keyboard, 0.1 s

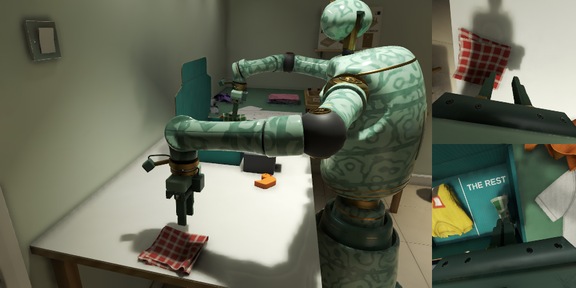R 85 370 1317, -12 99 6, 24 -3 97, 3. L -76 428 608, -1 100 -4, 28 4 96, 36. Base. Camera 1266, 0 37 93, 100 0 0

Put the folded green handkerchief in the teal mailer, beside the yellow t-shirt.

R> a2 f5 s5 i1 L> f2
